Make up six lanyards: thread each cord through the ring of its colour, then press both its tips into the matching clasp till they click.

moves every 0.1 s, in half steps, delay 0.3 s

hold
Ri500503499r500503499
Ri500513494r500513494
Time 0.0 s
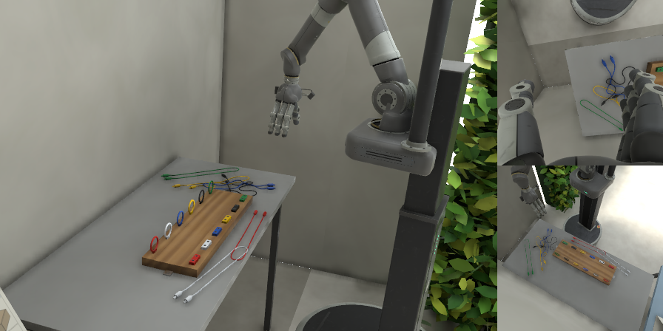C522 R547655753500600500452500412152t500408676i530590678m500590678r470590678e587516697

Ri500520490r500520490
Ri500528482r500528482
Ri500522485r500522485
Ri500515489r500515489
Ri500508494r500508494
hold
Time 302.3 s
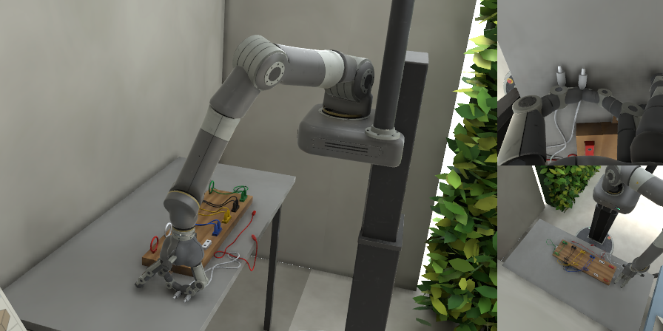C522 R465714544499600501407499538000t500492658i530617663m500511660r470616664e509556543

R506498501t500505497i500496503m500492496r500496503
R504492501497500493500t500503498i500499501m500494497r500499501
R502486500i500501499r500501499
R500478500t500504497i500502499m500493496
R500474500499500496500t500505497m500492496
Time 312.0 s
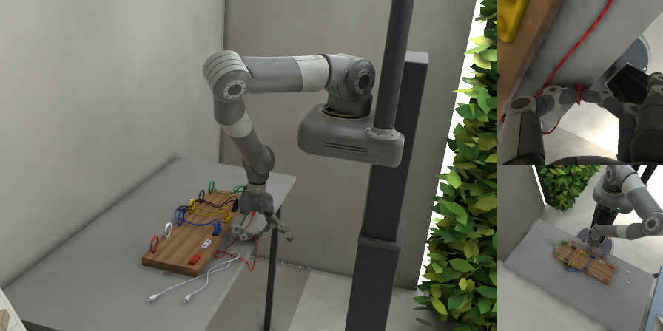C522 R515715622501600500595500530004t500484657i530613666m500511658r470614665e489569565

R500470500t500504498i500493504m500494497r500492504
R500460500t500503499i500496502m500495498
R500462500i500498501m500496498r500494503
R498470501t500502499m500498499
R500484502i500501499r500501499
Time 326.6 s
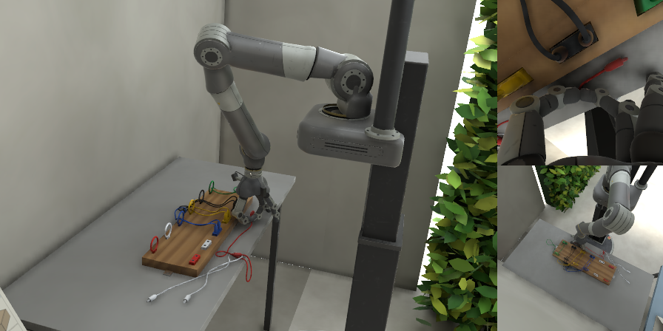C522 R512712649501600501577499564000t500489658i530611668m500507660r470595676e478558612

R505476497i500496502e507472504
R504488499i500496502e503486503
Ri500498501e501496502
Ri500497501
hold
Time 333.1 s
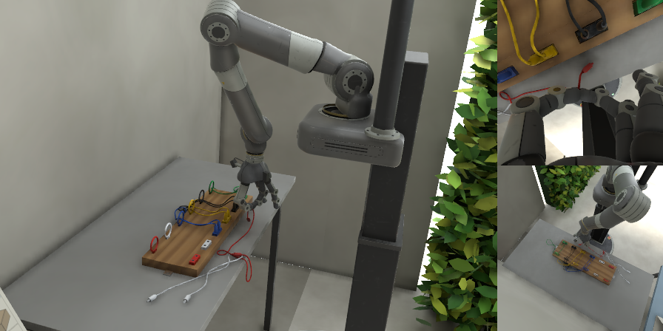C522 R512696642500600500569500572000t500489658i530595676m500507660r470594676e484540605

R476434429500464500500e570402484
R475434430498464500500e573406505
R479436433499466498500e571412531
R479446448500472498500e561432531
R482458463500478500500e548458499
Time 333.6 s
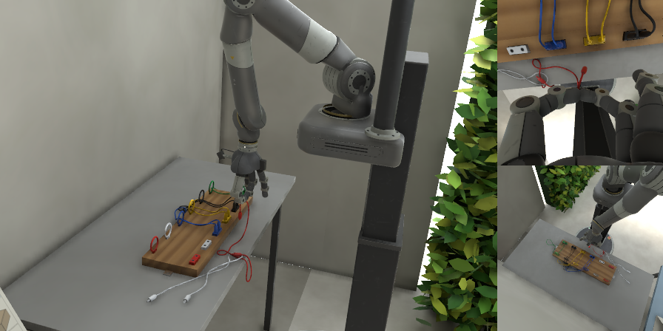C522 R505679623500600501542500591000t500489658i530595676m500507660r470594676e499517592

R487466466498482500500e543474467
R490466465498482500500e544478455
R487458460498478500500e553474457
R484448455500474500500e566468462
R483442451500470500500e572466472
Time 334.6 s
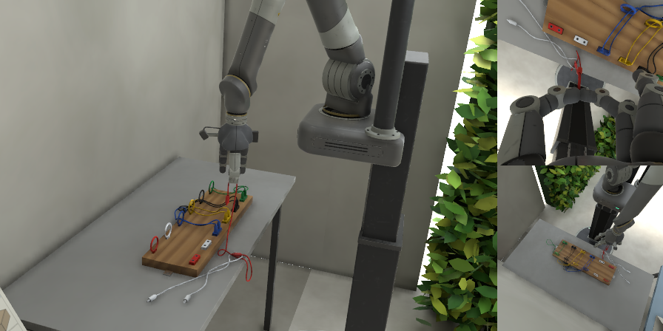C522 R496650596500600500492500600000t500489658i530595677m500507660r470594676e534491583

R488420473500464498500
R491418479500464498500
R495416486500464498500
R497414493500466498500
R495414495500466500500
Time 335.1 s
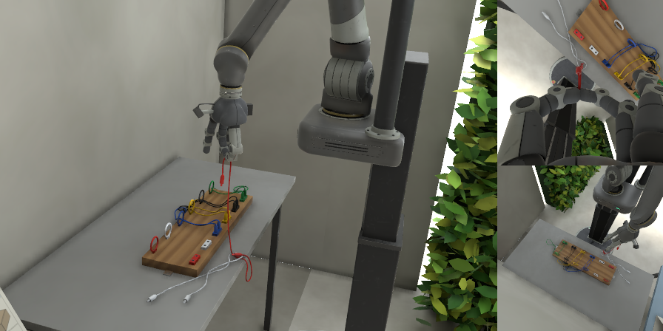C522 R491630585500600500462500593000t500489658i530595677m500507660r470594676e553482591

R496414493500466500500
R498414491500466498500
R496414493500464498500
R496414493500464498500
R496414493500466498500
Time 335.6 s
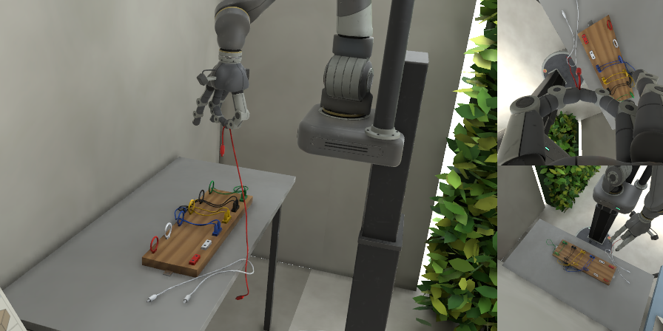C522 R490604582499600500432499573000t500489658i530595677m500507660r470594676e566478611

R496414491500466498500e509502531
R498414491501466496500e506502528
R498414491501464496500
R496416493499466498500
R498418491499468498500
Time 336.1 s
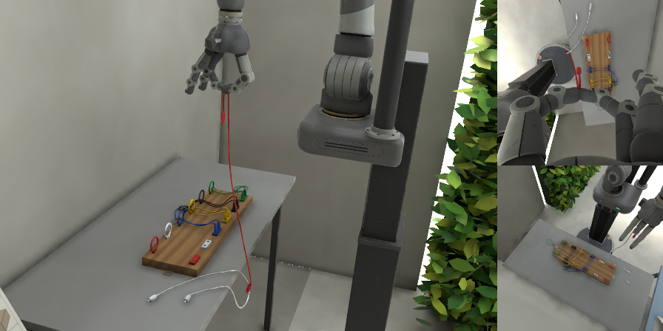C522 R489583580499600500413499550000t500489658i530595677m500507660r470594676e572478623

R498426491500470498500
R497436493500474498500
R497450495500478498500
R499462496500484500500
R499474496500490500500
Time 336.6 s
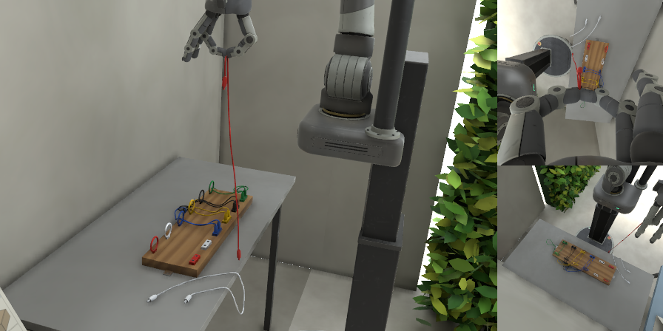C522 R488557578500600500402500518000t500489658i530595677m500507660r470594676e573479627

R500484498500494498500
hold
R500500500500498500500
hold
hold
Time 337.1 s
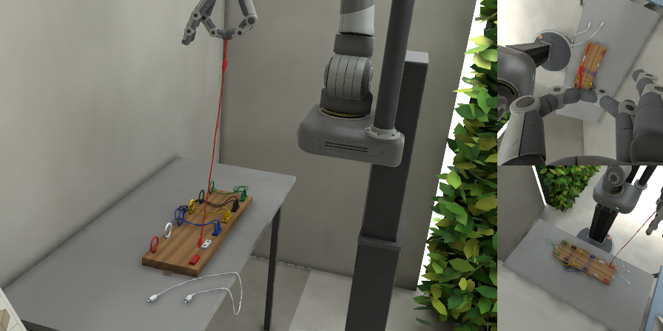C522 R488547577500600500400500504000t500489658i530595677m500507660r470594676e573479626

hold
hold
hold
hold
hold
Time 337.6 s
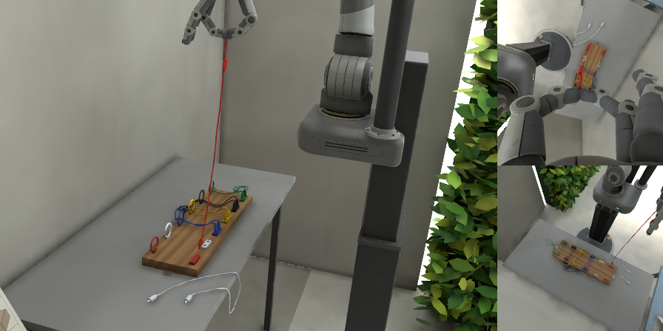C522 R488547577500600500400500503000t500489658i530595677m500507660r470594676e573479627

hold
hold
hold
hold
hold
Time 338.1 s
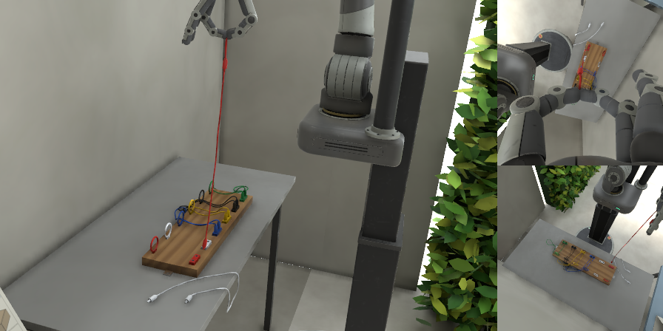C522 R488547577500600500400500504000t500489658i530595677m500507660r470594676e573479627

hold
hold
hold
hold
hold
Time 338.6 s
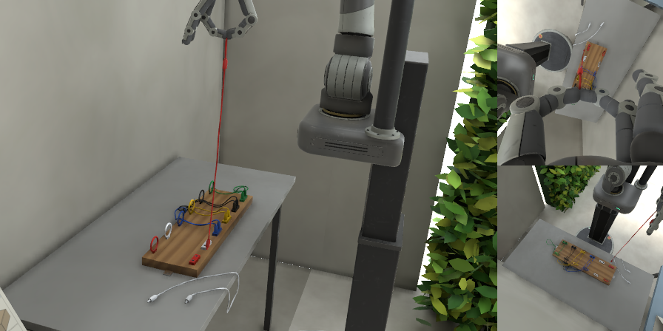C522 R488547577500600500400500504000t500489658i530595677m500507660r470594676e573479627

hold
hold
hold
hold
hold
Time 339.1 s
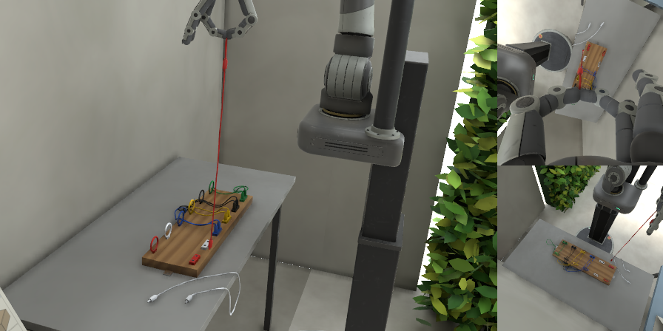C522 R488547577500600500400500504000t500489658i530595677m500507660r470594676e573479627

hold
hold
hold
hold
hold
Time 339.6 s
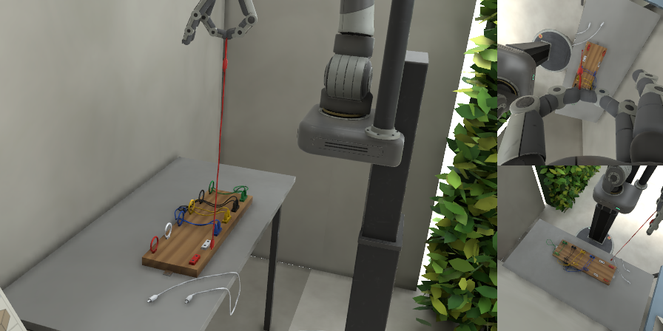C522 R488547577500600500400500504000t500489658i530595677m500507660r470594676e573479627

hold
hold
hold
hold
hold
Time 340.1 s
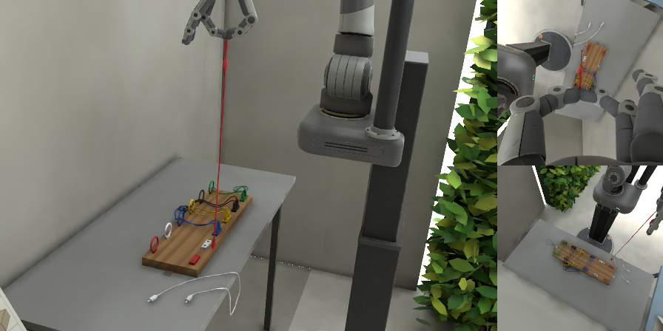C522 R488547577500600500400500504000t500489658i530595677m500507660r470594676e573479627

hold
hold
hold
hold
hold
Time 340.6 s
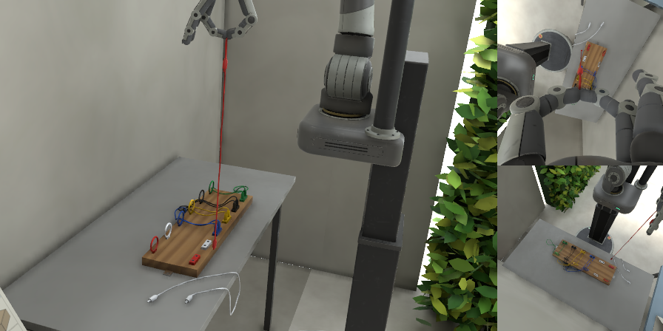C522 R488547577500600500400500504000t500489658i530595677m500507660r470594676e573479627

hold
hold
hold
hold
hold
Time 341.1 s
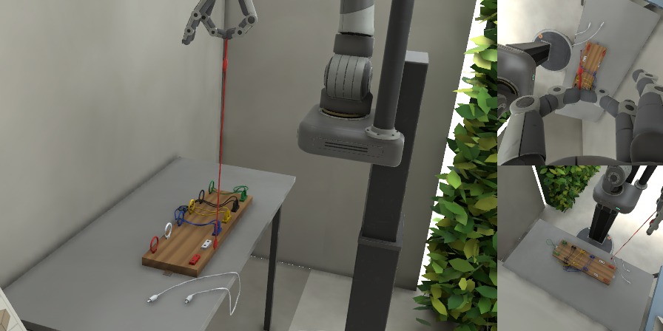C522 R488547577500600500400500504000t500489658i530595677m500507660r470594676e573479627

hold
hold
R498500500
R495500497500498500500
R490500491500496500500
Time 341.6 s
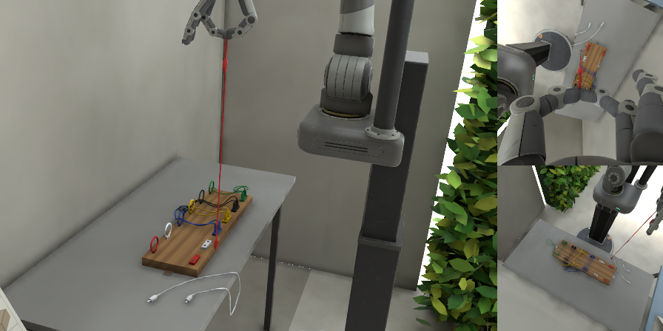C522 R488547577500600500400500504000t500489658i530595677m500507660r470594676e573479627

R478500480500490500500
R468500470500484500500
R456500459500478500500
R446500450502474500500
R433500443500468502500
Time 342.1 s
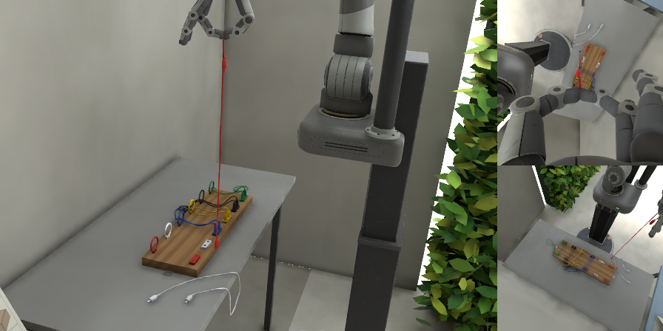C522 R485547575500600500400500499000t500489658i530595677m500507660r470594676e571478622

R424502439500464502500
R419504444500462502500e442528388
R414508453500460502500e435536400
R410510464498460501500
R404514479498460501500
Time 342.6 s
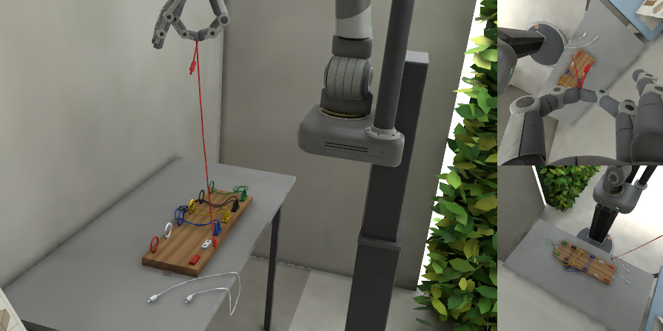C522 R469547560501600501404501472000t500489658i530595677m500507660r470594676e560480597

R401520493500458502500
R401522501500458502500
R400524507498460501500
R398526513498460501500
R405534519498462501500
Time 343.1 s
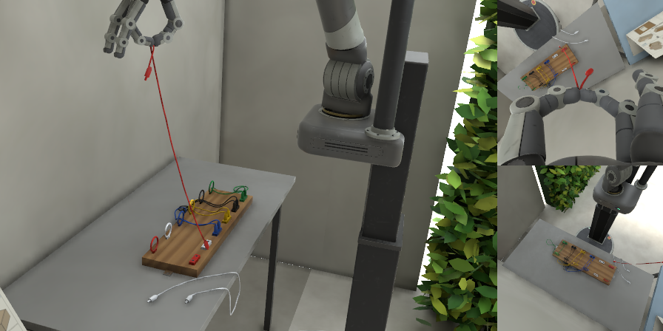C522 R443551552501600501422501437000t500489658i530595677m500507660r470594676e538492576

R419542520500466502500
R437552522500470502500t500524481
R453560526500474502500
R468570531500480502500e487512503
R483578537500484502500e502496499
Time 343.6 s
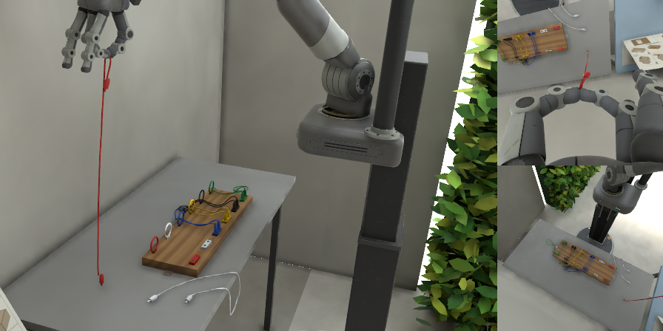C522 R419559554501600501448501415000t500489658i530595677m500507660r470594676e512510576

R499584541500488502500
R509586547500492502500
R515586557500494502500
R516584561500494502500
R518582564500494500500
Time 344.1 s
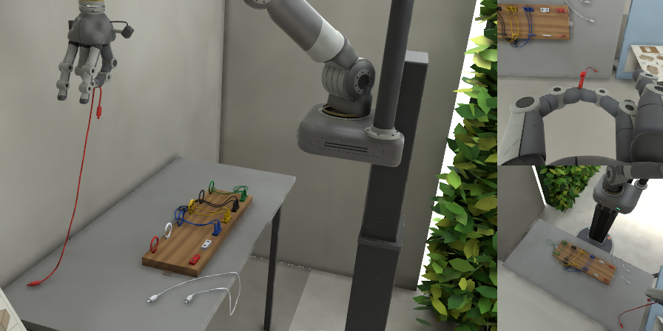C522 R410581563501600501468501405000t500490658i530595677m500507660r470594676e507513578

R517578568500494500500e501494513
R518578570500494500500
R520578571500496500500
R520576571500496502500
R518576572500494502500
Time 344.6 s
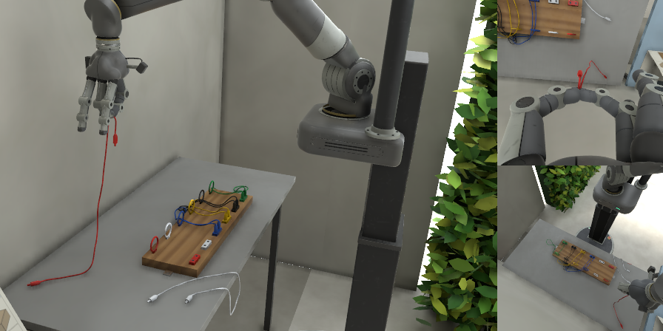C522 R414605580500600500474500403000t500490658i530595677m500507660r470594676e509509581

R518578570502494500500
R518578570502494500500e477516519
R518578570500494500500e476518523
R520578571500496500500e473522528
R520578571500496500500e474524533
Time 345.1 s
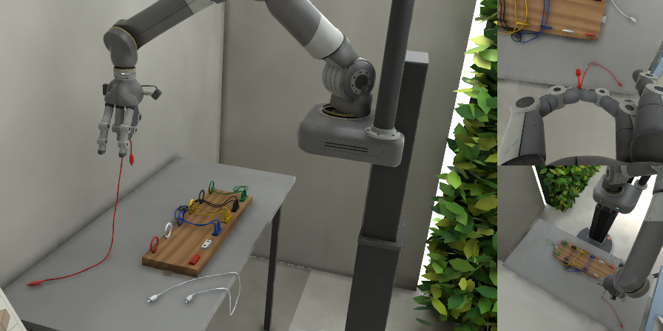C522 R420627600500600500479500402000t500490658i530595677m500507660r470594676e505511588

R518578570500494502500e471526536
R518576570500494502500
R520576571500494500500
R520576573500494500500
R519572574500494502500
